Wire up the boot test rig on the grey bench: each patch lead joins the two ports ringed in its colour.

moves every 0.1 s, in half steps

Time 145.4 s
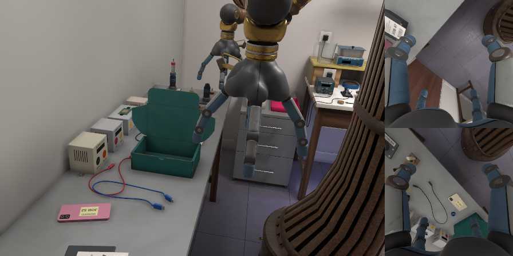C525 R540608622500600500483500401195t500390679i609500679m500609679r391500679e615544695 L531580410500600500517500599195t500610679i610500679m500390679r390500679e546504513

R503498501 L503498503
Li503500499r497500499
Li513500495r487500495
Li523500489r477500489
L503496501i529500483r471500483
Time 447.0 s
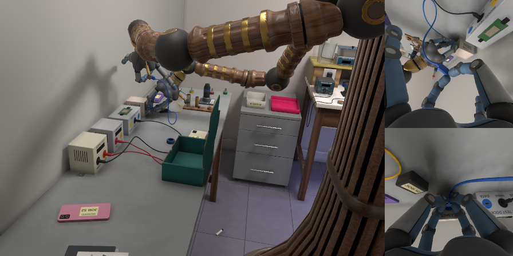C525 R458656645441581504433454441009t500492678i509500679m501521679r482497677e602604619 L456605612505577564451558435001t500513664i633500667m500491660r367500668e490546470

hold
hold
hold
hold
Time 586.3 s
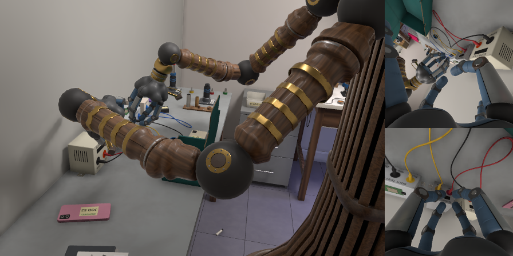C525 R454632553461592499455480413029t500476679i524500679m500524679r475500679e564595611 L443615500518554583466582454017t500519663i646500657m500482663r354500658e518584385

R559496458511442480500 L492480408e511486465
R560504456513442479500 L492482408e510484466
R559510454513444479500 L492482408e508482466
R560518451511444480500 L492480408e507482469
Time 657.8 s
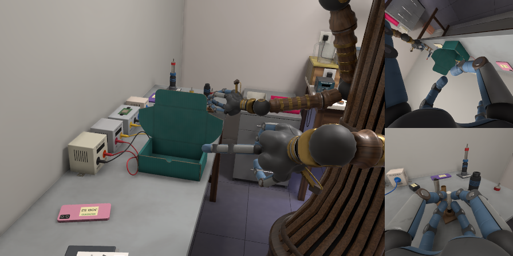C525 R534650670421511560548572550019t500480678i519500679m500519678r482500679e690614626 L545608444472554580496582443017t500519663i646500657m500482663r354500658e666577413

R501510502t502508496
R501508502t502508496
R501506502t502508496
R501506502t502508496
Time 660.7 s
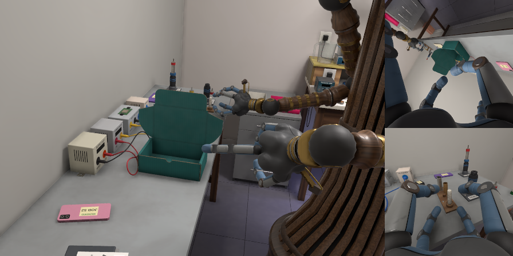C525 R543647664417512555546572553071t500455679i545500679m500546679r455500678e699609629 L545608444472553580496582443017t500519663i646500657m500482663r354500658e666577413

R556456509500472500500m500499500
R560452520498466501500
R564452523499464503500e577404591
R561456522501464502500e560396614
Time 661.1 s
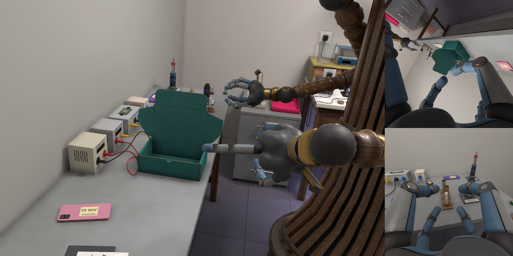C525 R557637667406512533531572562070t500455679i545500679m500545679r455500678e717591645 L546607444472553580496582443017t500519663i646500657m500482663r354500658e666577413

R553460519501468502500e540394618
R539468516501474502500e520408604
R527478513501478502500e506428582
R514488507e499462546
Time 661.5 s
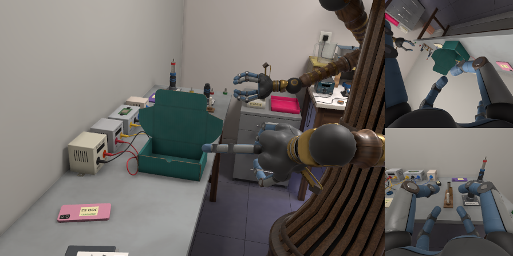C525 R564630669402512515519572567070t500455679i545500679m500545679r455500678e723571667 L545608444472554580496582443017t500519663i646500657m500482663r354500658e666577413

Re498488516
hold
R503500501500500500500
hold
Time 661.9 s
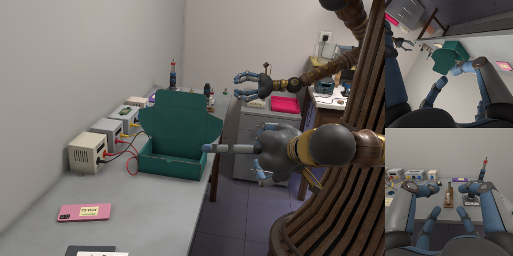C525 R565630668402512514519572567070t500455679i545500679m500545679r455500678e723569669 L545608444472554580496582443017t500519663i646500657m500482663r354500658e666577413

hold
hold
hold
hold
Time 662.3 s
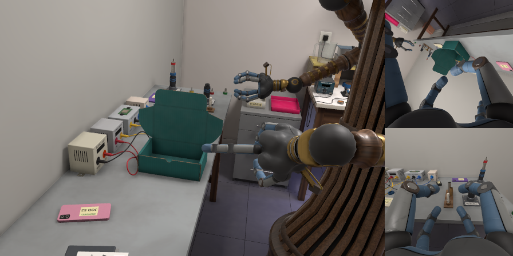C525 R565630668402512515519572567070t500455679i545500679m500545679r455500678e723569669 L545608444472554580496582443017t500519663i646500657m500482663r354500658e666577413

hold
hold
hold
hold
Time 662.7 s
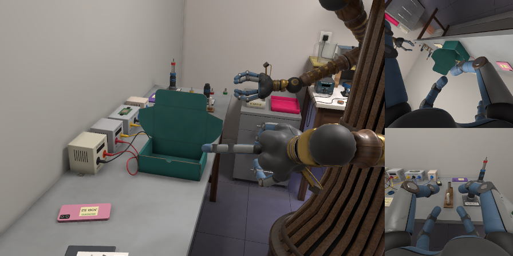C525 R565630668402512515519572567070t500455679i545500679m500545679r455500678e723569669 L545608444472554580496582443017t500519663i646500657m500482663r354500658e666577413

done
